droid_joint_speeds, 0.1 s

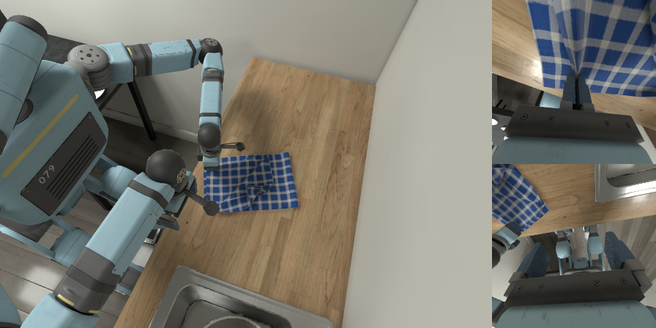R joints 101 23 -84 104 -77 98 -98, 510 -39 266, 0 0 -100, 0 -100 0, 94. L joints 71 51 -84 122 76 -89 91, 470 229 32, 0 0 -100, 35 -94 0, 3. Torso joints 298. Camera 749 -289 944, -16 52 -84, 95 32 2

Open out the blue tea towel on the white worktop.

[0.00, -0.01, 0.00, -0.01, 0.00, 0.00, 0.01, 0.00, 0.12, -0.08, 0.11, 0.00, 0.16, -0.14, 0.06, 0.94, 0.000]
